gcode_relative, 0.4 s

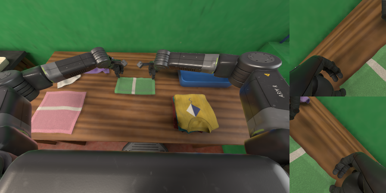R 539 -37 50, -7 -1 -100, 98 19 -7, 23, tips 15 28 125, 24 66 125, 6 65 126, -10 40 67, -22 39 60. L 545 180 53, -6 1 -100, -98 17 6, 23, tips 15 -28 124, 24 -65 125, 6 -65 126, -10 -40 66, -22 -39 60. Base. Camera 83 3 565, 50 1 -87, 2 -100 0

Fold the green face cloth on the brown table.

T1 G91 G1 X0.8 Y0.9 Z-0.7 A-0.2 B0.2 C-0.6 S22.6
T2 G91 G1 X0.3 Y-1.2 Z-0.8 A0.0 B0.2 C0.1 S22.4
